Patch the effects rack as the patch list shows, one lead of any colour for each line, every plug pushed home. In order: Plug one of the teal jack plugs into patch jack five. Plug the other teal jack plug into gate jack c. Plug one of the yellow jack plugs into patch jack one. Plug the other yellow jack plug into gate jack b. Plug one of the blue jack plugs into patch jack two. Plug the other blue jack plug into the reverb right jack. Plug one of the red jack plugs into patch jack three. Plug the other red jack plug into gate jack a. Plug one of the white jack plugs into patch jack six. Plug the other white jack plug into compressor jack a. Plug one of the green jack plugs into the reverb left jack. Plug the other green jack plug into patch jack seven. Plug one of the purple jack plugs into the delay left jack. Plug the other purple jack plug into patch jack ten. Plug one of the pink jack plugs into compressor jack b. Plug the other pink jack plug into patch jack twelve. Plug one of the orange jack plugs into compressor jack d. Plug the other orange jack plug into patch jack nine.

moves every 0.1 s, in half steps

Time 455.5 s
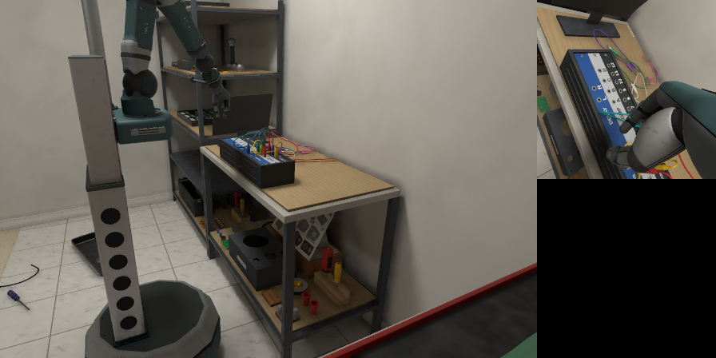C521 R452568632496599485559515579012t515528625i515566625m507544574e402444572

hold
R497502505502500500500
hold
hold
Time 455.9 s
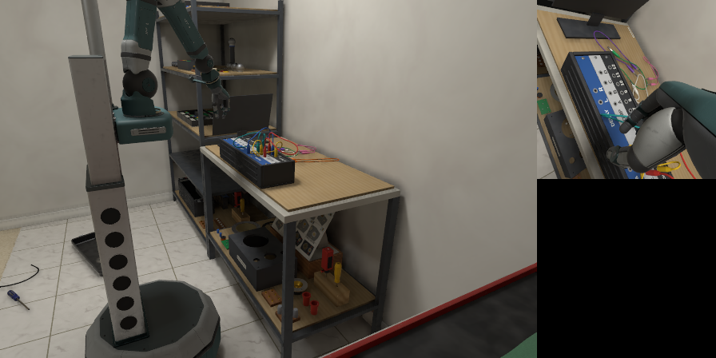C521 R451568633496599486559514579012t515528625i515566625m507544574e402444573

R500500500
hold
Rt500499500i499502501
Rt500491501i499512502
Rt500477502i499526502
Rt500466499i500533498
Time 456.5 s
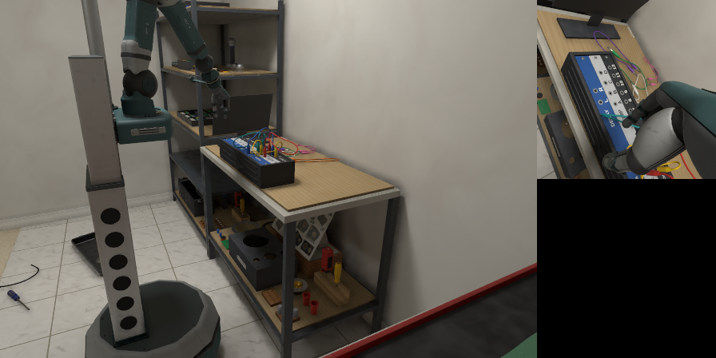C521 R451568633496599486559514579035t515514626i514584628m507544574e402444573

Rt500469497i501528496
hold
hold
hold
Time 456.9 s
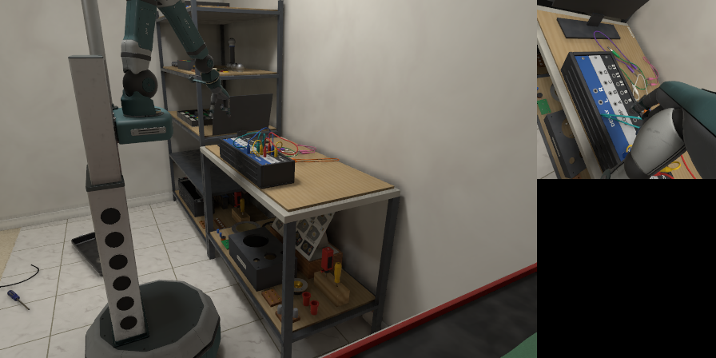C521 R451568633496599486559514579070t515489623i515605624m507544574e402444573

hold
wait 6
R514514540504502501500t500510502i500495502
R530530580510506502500t501516500i500489501
R539540604512508503500t501516497i500489501
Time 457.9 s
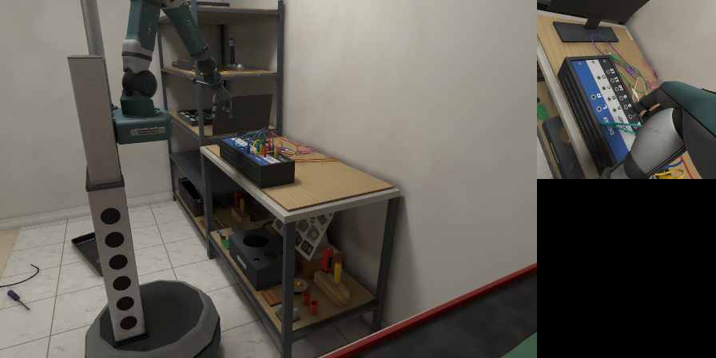C521 R453570638495599488560513579066t515493624i515603625m507544574e407446579

R541540605512508503500t500512493i500487496
R544538599514510503500t500511486i500488489
R553540597514512501500t500510486i500486483
R566542592512512503500t501512489i501489486
